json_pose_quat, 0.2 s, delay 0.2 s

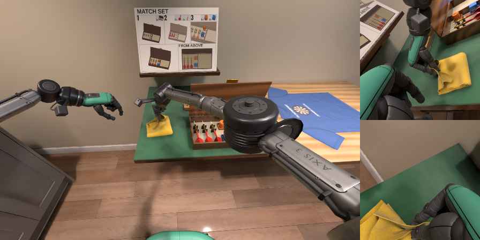R 635 110 35, -8 -4 -100, 90 42 -9, 0, tips 12 40 126, 20 51 126, 6 45 63, -10 43 56, -22 42 51. L 551 274 131, 13 -22 -97, -52 82 -26, 10, tips 15 -29 124, 15 -65 126, 7 -43 74, -10 -40 66, -21 -39 60. Base. Head 0 39. Camera 127 -1 512, 72 0 -69, -1 -100 0
{"right": {"position": [0.635, 0.110, 0.035], "rotation": [0.026, -0.538, -0.842, 0.038], "gripper": 0.000, "thumb": [0.012, 0.040, 0.126], "index": [0.020, 0.051, 0.126], "middle": [0.006, 0.045, 0.063], "ring": [-0.010, 0.043, 0.056], "little": [-0.022, 0.042, 0.051]}, "left": {"position": [0.551, 0.274, 0.131], "rotation": [0.033, -0.275, 0.953, -0.126], "gripper": 0.010, "thumb": [0.015, -0.029, 0.124], "index": [0.015, -0.065, 0.126], "middle": [0.007, -0.043, 0.074], "ring": [-0.010, -0.040, 0.066], "little": [-0.021, -0.039, 0.060]}, "base": [0.000, 0.000, 0.000], "head": [-0.006, 0.674]}

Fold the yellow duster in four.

{"right": {"position": [0.636, 0.111, 0.037], "rotation": [0.033, -0.671, -0.740, 0.033], "thumb": [0.016, 0.058, 0.121], "index": [0.019, 0.036, 0.120], "ring": [-0.011, 0.042, 0.057], "little": [-0.021, 0.042, 0.051]}, "left": {"index": [0.015, -0.064, 0.126], "middle": [0.007, -0.044, 0.073], "ring": [-0.010, -0.041, 0.066]}}
